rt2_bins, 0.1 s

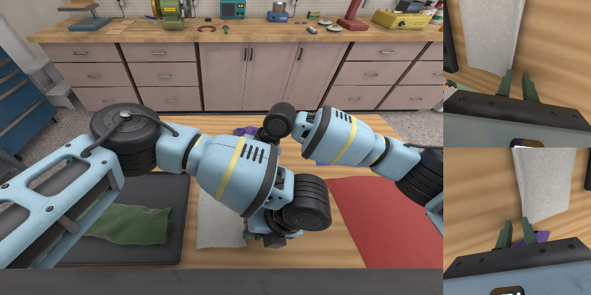R 499 -85 886, 0 29 -96, 1 96 29, 22. L 289 -78 885, 0 30 -95, -2 -95 -30, 22. Base. Head 0 49. Camera 169 0 1357, 66 0 -75, 0 -100 0

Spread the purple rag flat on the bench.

0 128 125 131 119 128 128 197 128 124 131 119 128 128 197 128 128 128 128 128
